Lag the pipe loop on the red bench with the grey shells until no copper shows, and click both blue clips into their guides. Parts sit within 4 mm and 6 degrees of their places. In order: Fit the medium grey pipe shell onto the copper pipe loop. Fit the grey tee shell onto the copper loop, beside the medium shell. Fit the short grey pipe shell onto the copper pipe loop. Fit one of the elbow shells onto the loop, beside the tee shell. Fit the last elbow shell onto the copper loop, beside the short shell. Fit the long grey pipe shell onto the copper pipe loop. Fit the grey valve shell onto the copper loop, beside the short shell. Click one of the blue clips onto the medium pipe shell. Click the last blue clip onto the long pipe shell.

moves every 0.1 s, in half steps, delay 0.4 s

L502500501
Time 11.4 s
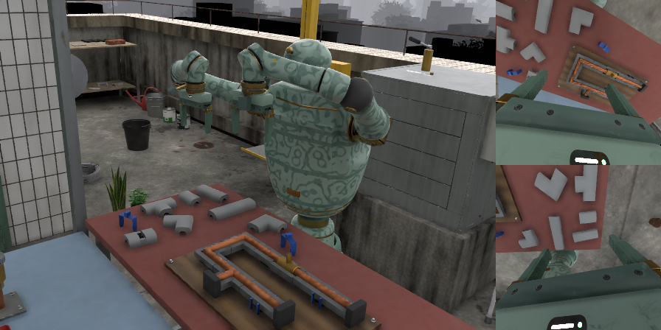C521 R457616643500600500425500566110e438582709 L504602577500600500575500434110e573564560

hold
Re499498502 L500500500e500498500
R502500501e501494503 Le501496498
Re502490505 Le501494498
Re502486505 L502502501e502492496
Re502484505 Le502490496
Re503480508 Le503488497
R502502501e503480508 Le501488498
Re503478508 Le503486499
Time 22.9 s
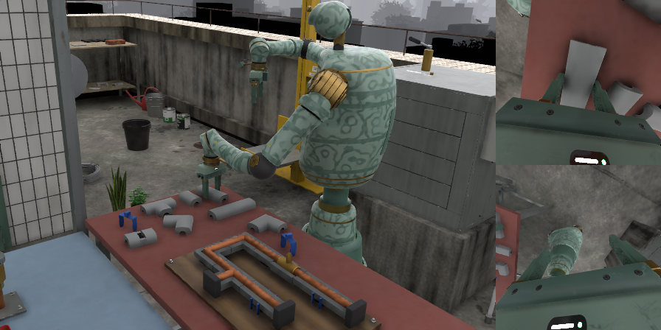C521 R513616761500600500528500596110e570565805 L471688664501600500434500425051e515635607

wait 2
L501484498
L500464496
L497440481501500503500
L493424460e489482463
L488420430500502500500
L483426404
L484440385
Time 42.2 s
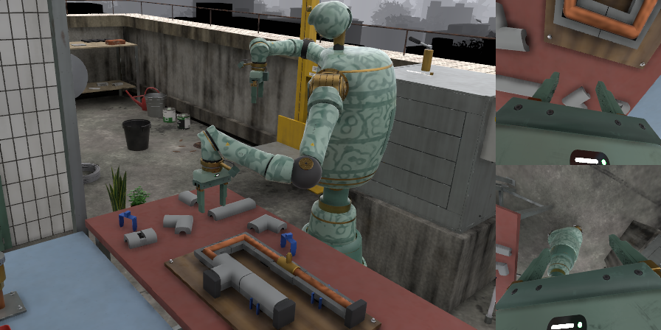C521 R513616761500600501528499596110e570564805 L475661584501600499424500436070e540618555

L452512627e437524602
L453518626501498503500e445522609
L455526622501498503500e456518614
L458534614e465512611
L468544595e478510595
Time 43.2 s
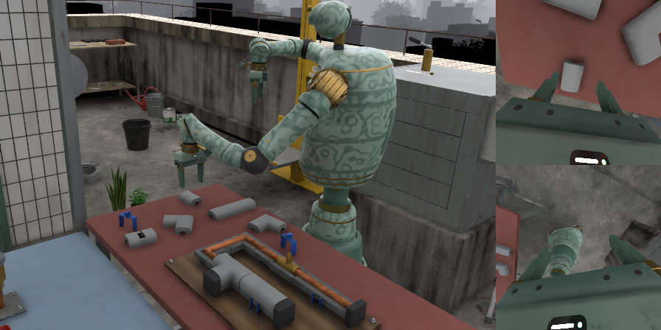C521 R513616761500600501528500596110e570565805 L452672649501600500425501433070e508628607

L502504501500498500500
hold
hold
L500498500
hold
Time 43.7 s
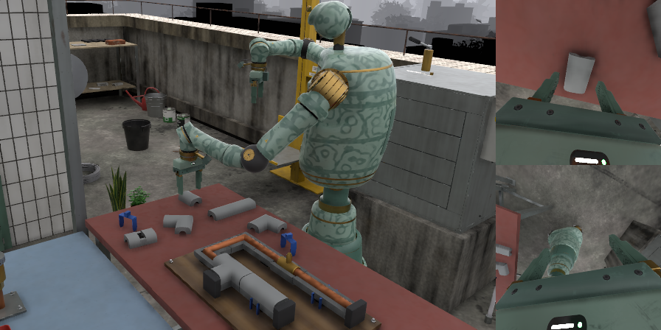C521 R513616761500600501528500596110e570565805 L451679652500600500425500433070e509629609

hold
L500510500
L501522498
L501532498
L503536499
L502528501499500502500
L500518500
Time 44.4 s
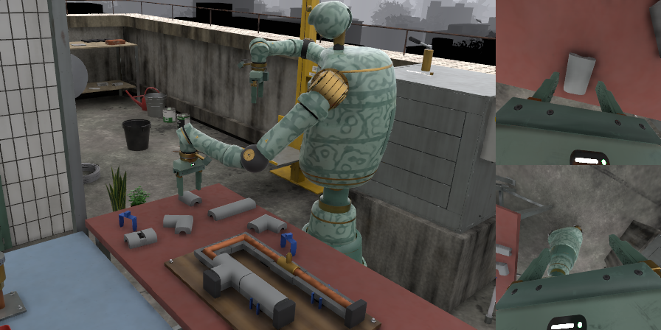C521 R513616761500600500528500596110e570565805 L451681652500600500426501433070e509629609

L500508500
hold
hold
L501498498500500500478
hold
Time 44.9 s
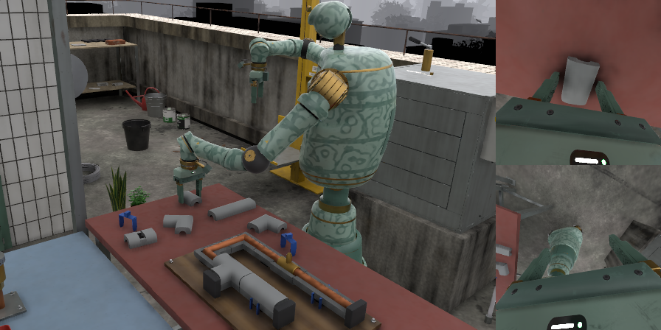C521 R513616761500600500528500596110e570565805 L451688652500600500426500433070e510630610

hold
L500500500
hold
L500500500500500500496
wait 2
L501482498
L503462497
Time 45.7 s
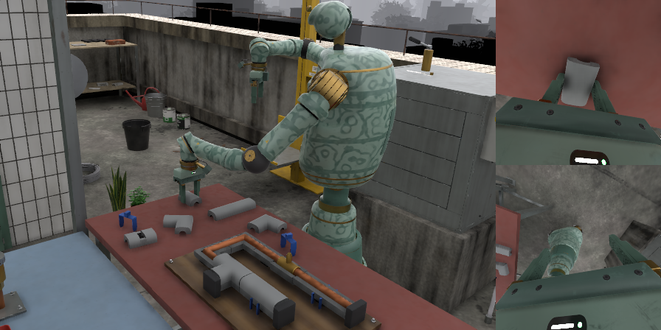C521 R513616761500600500528500596110e570565805 L451688652500600500426500433051e510630610

L511438485
L522420468
L539416442
L552424420
L564440403501502498500
L571454395
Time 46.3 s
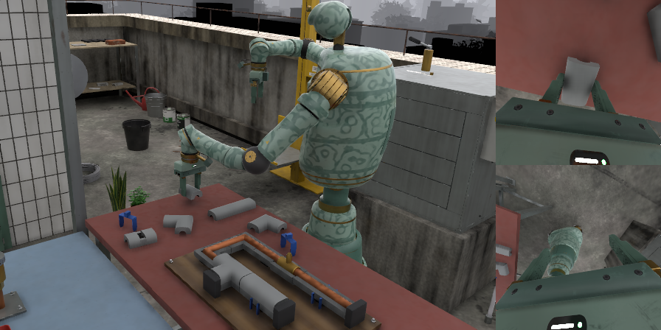C521 R513616761500600500528500596110e570565805 L452678650499600500426500433051e510630607

L575468390499502497500
L577478387499502497500e572468387
L577486387499504497500e587468399
L577492387e595466409
L575496386499502497500e605466422
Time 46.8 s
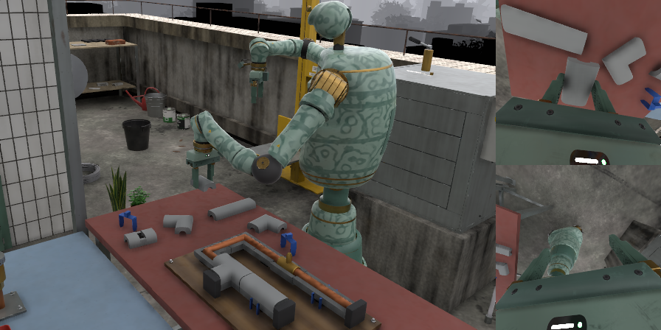C521 R513616761500600500528500596110e570565805 L469661623498600500425499433051e520625575

L577500387501504498500e617476442
L576500388e622490466
L577502387498502499500e623504490
L576504384498502499500e617514511
L576508384e609518523
